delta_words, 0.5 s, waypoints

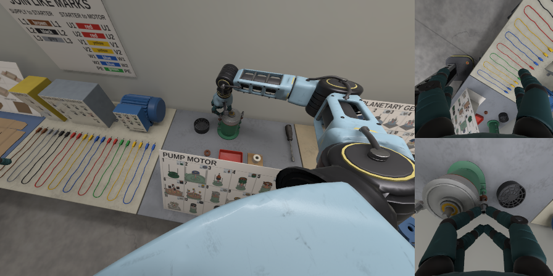R 64 521 499, -3 97 23, -99 0 -11, 4, tips 18 -10 130, 19 10 131, -19 5 130, -19 -5 130. L -494 331 75, 0 100 0, -44 0 90, 112, tips 19 66 131, 19 -66 131, -19 -66 131, -19 66 131. Base. Head -26 57. Camera 684, 0 84 54, 100 0 0

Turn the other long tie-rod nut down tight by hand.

R right 6 cw 16 close 4t500507497i500486494m500488494r500512494 L right 1 B501500500 E501500
